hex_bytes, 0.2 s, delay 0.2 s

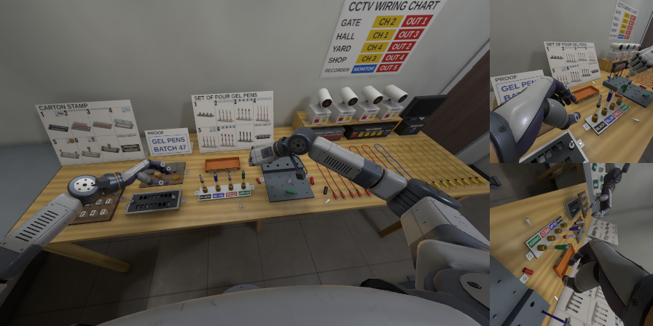R 51 502 441, -12 85 51, -97 2 -25, 13, tips 15 27 124, 15 66 125, 6 44 74, -10 40 66, -21 39 60. L -297 500 371, 72 68 12, -14 30 -94, 24, tips 15 -27 124, 21 -66 126, 4 -66 126, -12 -67 122, -27 -69 109. Base. Head -7 49. Camera 654, 0 75 66, 100 0 0

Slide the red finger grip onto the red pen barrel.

8DE7C193581979D772DB7800800800800800800800800800800800800800800800800800800800800800BF9800800800800800800800800800800800800800800800800800800800800
